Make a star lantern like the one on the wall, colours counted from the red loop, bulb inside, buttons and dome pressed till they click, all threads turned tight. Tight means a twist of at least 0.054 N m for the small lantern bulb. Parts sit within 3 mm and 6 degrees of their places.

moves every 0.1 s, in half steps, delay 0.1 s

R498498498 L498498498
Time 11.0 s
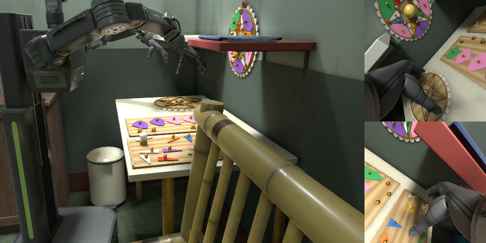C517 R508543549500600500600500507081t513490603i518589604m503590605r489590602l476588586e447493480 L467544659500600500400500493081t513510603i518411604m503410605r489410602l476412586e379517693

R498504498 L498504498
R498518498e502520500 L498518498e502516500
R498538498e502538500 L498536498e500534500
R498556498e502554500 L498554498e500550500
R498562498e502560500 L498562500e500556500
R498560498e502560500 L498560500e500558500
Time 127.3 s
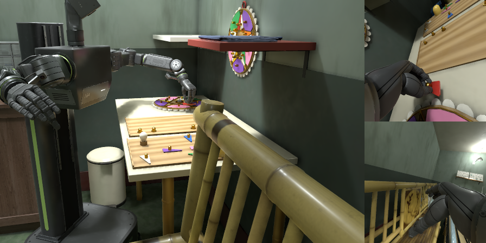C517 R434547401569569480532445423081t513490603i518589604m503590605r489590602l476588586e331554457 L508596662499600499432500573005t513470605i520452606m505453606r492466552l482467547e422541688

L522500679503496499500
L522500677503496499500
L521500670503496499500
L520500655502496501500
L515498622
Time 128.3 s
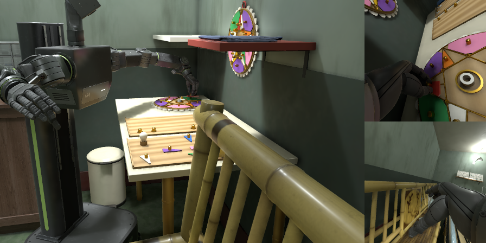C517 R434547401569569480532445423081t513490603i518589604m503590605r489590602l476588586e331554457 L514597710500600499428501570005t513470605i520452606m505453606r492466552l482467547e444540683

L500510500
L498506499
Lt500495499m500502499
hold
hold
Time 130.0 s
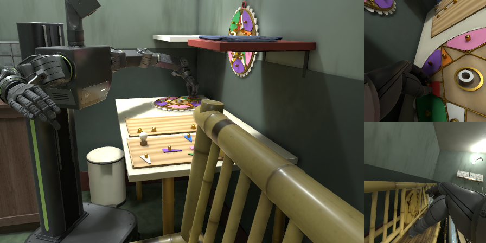C517 R434547401569569480532445423081t513490603i518589604m503590605r489590602l476588586e331554457 L514600710500600500428500569005t512470605i520452606m505454606r492466552l482467547e444541683

L500522500500494500500
L499518502
L500514500
hold
L498504499
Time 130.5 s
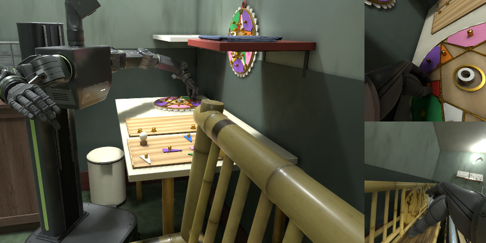C517 R434547401569569480532445423081t513490603i518589604m503590605r489590602l476588586e331554457 L515604710500600500425500567005t512470605i520452606m505454606r492466552l482467547e445542682

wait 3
Lt501497499i499502499m500501499
L498500499t499500500i500501500m500501500
Lt500501500i500499500m500499500
Lt500502500i500498500m500498500
Lt500503500i500497500m500497500
L498496499t500504500i500497500m500497500
L498488499t501509500i500493500m500492500r500500501l500500501
L498476495t501512499i500490499m500489499r500500502
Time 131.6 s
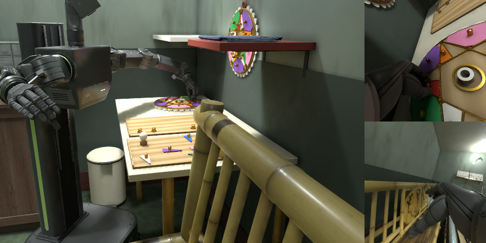C517 R434547401569569480532445423081t513490603i518589604m503590605r489590602l476588586e331554457 L515604710500600500425500566010t512473605i520449606m505450606r492466552l482467547e445542682

L494462475t501508500m500491500l500500501
L489454447500502500500t500503500r500500502l500500501
L479460408500504500500l500500501e403504528
L472470374501506498500l500500501
L467484346501508498500l500500501
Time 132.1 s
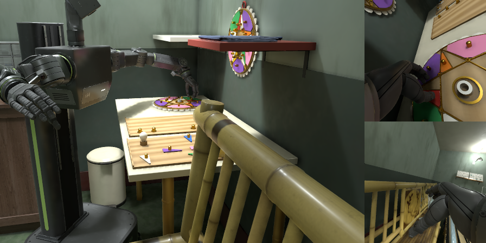C517 R434547401569569480532445423081t513490603i518589604m503590605r489590602l476588586e331554457 L513598704499600500426499567030t513482605i520439605m505440605r492466555l482467549e435540686

L464490331499510497500
L462494324498510499500
L460498323498510499500l500500501
L461498321497510501500
L460500323496510501500e487498500
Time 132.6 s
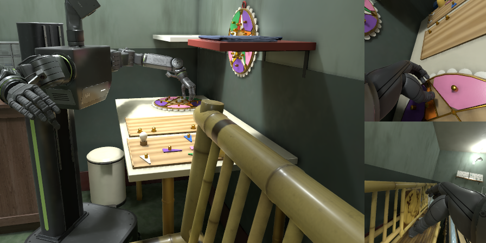C517 R434547401569569480532445422081t513490603i518589604m503590605r489590602l476588586e331555457 L506596669500600502430499571030t513482605i520439605m505440605r492466555l482467550e418540689

L459500320496510501500
L460500323496510501500
L460500323497510501500
L461500321497512501500
L461500321497512501500
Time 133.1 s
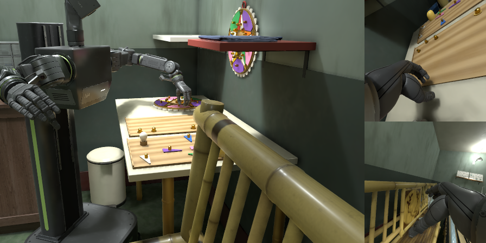C517 R434547401569569480532445422081t513490603i518589604m503590605r489590602l476588586e331555457 L500596638500600501434499575030t513482605i520439605m505440605r492466555l482467550e421539689

L459500320496510501500
L459500322496510501500
L460500323497510501500
L460500325497510501500e650510434
L460500325498510499500e658510411
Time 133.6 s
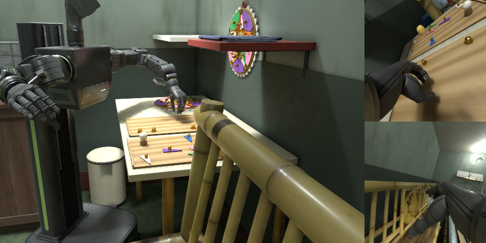C517 R434547400569569480532445422081t513490603i518589604m503590605r489590602l476588586e331555457 L492596603499600501440499580030t513482605i520439605m505440605r492466555l482467550e441540684

L460500325498510499500e660512389
L460500325498510499500e655514366
L460498325498508499500e645514347
L462498325498508499500e627516331
L460498325498508499500e608516320
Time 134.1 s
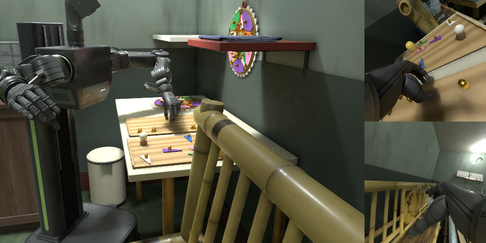C517 R434547400569569480532446422081t513490603i518589604m503590605r489590602l476588586e331555457 L484596564499600501445499584030t513482605i520439605m505440605r492466555l482467550e477543655

L460498325498510499500e585516312
L460498325498510499500e563516308
L460500325498510499500e543514312
L460500325498508499500e523512313
L461500327498508499500e505512322
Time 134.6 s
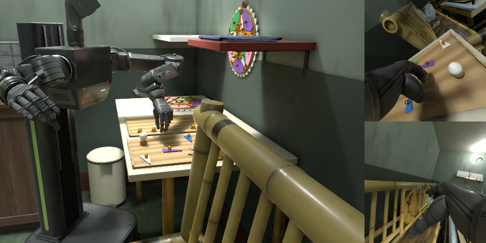C517 R434547400569569480532446422081t513490603i518589604m503590605r489590602l476588586e331555457 L478596533500600501450499587030t513482605i520439605m505440605r492466555l482467550e489545625

L462500332498508499500e489510331
L463500341498508499500e475512341
L469508366498508499500e471512371
L476514398e472516405
L487518440e480512442
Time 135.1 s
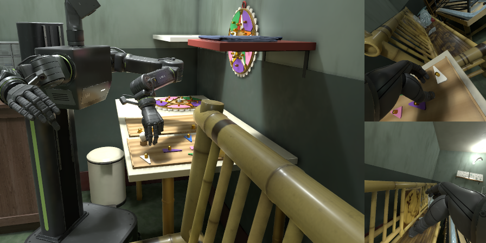C517 R434547400569569480532446422081t513490603i518589604m503590605r489590602l476588586e331555457 L470597498500600501456499590030t513482605i520439605m505440606r492466555l482467550e487547589

L494516470498502499500
L499512491
hold
L499504502
hold
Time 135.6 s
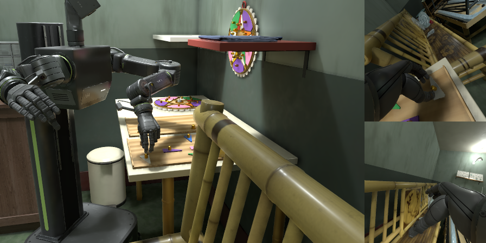C517 R434547400569569480532446422081t513490603i518589604m503590605r489590602l476588586e331555457 L469600493500600501457499590030t513482605i520439605m505440605r492466555l482467550e485548585

L499500502
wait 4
L501498504
hold
hold
hold
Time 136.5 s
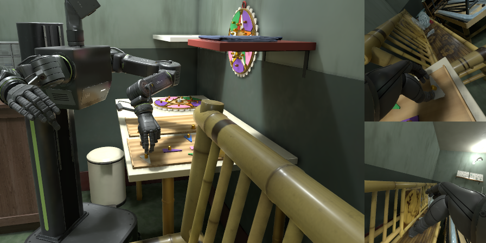C517 R434547400569569480532446422081t513490603i518589604m503590605r489590602l476588586e331555457 L469600493500600501457500590030t513482605i520439605m505440605r492466555l482467550e485548585

hold
L499508502t500493500i499504501m500505500
L499516502
L499526502t500494500i500505500m500506500
L499528502t500494500i500507500m500506500
L499526502498500499500t500494500i500507500m500506500
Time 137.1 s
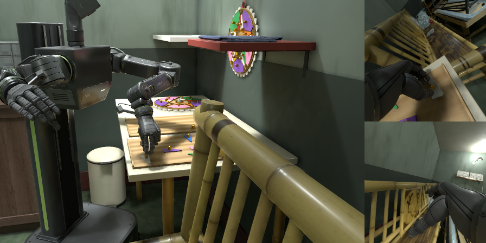C517 R434547400569569480532446422081t513490603i518589604m503590605r489590602l476588586e331555457 L469603493500600501457499590017t513475605i520445606m505447606r492466555l482467550e485550585

L499522502t500494500i500506500m500506500
Lt500494499i500507499m500506499
Lt500494499i500507499m500506499
Lt500499500i500501500m500505500
Lt500496499i499503499m500501500
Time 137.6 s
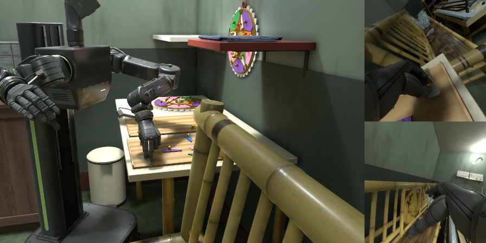C517 R434547400569569480532446422081t513490603i518589604m503590605r489590602l476588586e331555457 L469606493500600500457500590005t513470605i521451606m505454605r492466555l482467550e485552585

Lt500494498m500500499r500500499l501500498
L499500502r500500498
L499490502
L500476506r500500498l500500498
L503450527500498500500
L508428556
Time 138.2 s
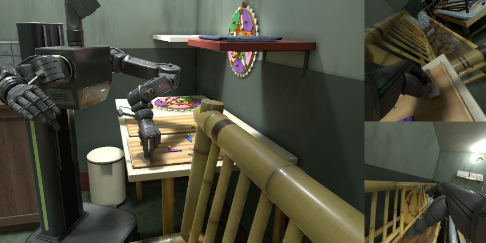C517 R434547400569569480532446422081t513490603i518589604m503590605r489590602l476588586e331555457 L470603494500600500457500590005t512469605i520450606m505453605r492466552l482467547e485551586

L515424596500494500500e530450585
L523432633500492500500e531456623
L527452658500490500500t501496499m500502499e524464648
L531472672502490501500e512478670
L531488678502490501500e496486681
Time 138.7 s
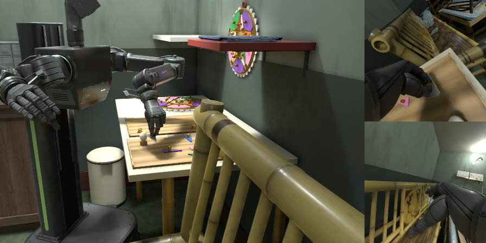C517 R434547400569569480532445422081t513490603i518589604m503590605r489590602l476588586e331555457 L474592514500600499453501588005t512469605i520450606m505453605r492466552l482467547e490544603

L530496680502488501500e477488685
L529498682502488501500
L529500682502488501500
L529500682502488501500
L529500682502488501500
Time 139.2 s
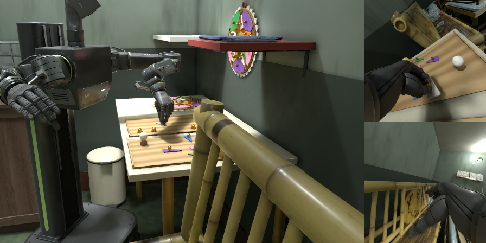C517 R434547400569569480532446422081t513490603i518589604m503590605r489590602l476588586e331555457 L480591549501600499446501584005t512469605i520451606m505453605r492466552l482467547e485542640

L529500682502488501500
L529500682502490501500
L530500680502490501500
L530498680502488501500
L532498681502488501500
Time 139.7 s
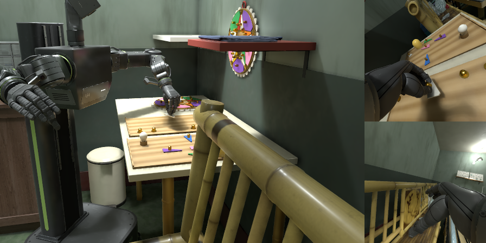C517 R434547400569569480532445422081t513490603i518589604m503590605r489590602l476588586e331554457 L487591588500600499439501580005t512469605i520451606m505453605r492466552l482467547e452540679

L531498683502488501500e331490566
L531500683502488501500t502496499i499505499e348494546
L531500683500488500500e367498530
L532498681500488500500e385502515
L532498681500488500500e407502510
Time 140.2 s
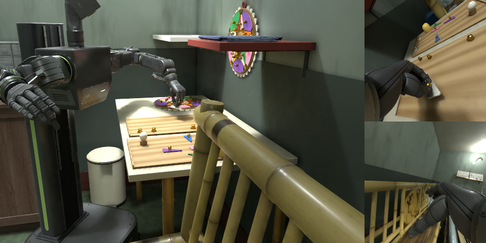C517 R434547400569569480532445422081t513490603i518589604m503590605r489590602l476588586e331555457 L494591623500600500433500575005t513469605i520451606m505454605r492466552l482467547e423539688

L532498681500488500500e428506505
L529500682500488500500e449508501
L531500683501488498500e470508500
L530500680503488499500e485512499
L529500671503488499500
